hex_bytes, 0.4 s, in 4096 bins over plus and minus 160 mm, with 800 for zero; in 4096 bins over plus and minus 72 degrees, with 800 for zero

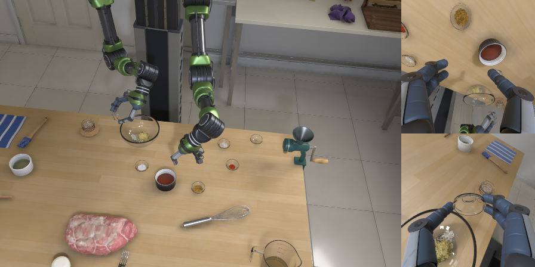R -308 1263 1255, -74 63 -25, -50 -26 83, 51, tips 0 -34 145, 12 33 146, -12 35 147. L 2 1250 1008, -11 97 23, -89 1 -46, 73, tips 0 46 145, 12 -44 147, -12 -45 147. Base. Camera 1412, 4 74 68, 100 -5 0

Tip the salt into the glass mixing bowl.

978A5BA7A8A44BE8A0B7280080080080080080080080080050EB71A477FF8027E46A7800800800800800800800800800800800800
